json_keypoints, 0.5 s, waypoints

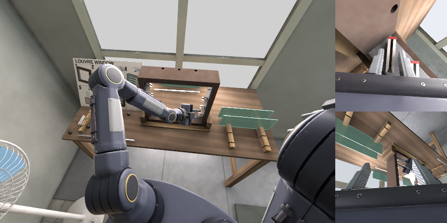R 425 -244 377, 22 38 -90, -87 50 0, 81. L 582 70 80, 67 -57 -48, 68 20 71, 27. Base. Camera 43 29 749, 57 24 -78, 39 -92 0
{"right": {"points": [399.0, -289.7, 484.7, 469.3, -268.9, 377.1, 381.7, -218.3, 377.2]}, "left": {"points": [502.3, 138.7, 137.4, 598.3, 75.1, 96.1, 566.3, 65.9, 62.9]}, "base": [0.0, 0.0, 0.000]}

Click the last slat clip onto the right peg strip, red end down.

{"right": {"points": [398.6, -288.8, 485.0, 468.9, -268.2, 377.4, 381.4, -217.5, 377.5]}, "left": {"points": [449.4, 191.5, 181.1, 536.2, 140.1, 112.0, 498.7, 135.9, 84.0]}, "base": [0.1, -0.1, 0.000]}
